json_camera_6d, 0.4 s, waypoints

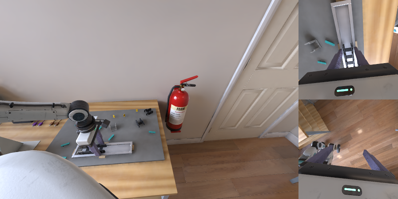R 463 243 118, 0 80 60, 85 32 -42, 128. L -254 247 540, 0 80 60, 8 60 -80, 49. Base. Head 31 37. Camera 559, 0 -80 -60
{"right": {"position": [0.463, 0.243, 0.118], "rotation": [0.523, -0.515, 0.679, 0.853, 0.315, -0.417], "gripper": 0.128}, "left": {"position": [-0.254, 0.247, 0.540], "rotation": [0.997, -0.048, 0.058, 0.076, 0.600, -0.796], "gripper": 0.049}, "base": [0.000, 0.000, 0.000], "head": [0.548, 0.648]}

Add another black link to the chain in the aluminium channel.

{"right": {"position": [0.463, 0.243, 0.118], "rotation": [0.523, -0.515, 0.679, 0.853, 0.316, -0.417], "gripper": 0.128}, "left": {"position": [-0.256, 0.227, 0.529], "rotation": [0.998, -0.043, 0.051, 0.067, 0.600, -0.797], "gripper": 0.048}, "base": [0.000, 0.000, 0.000], "head": [0.547, 0.648]}
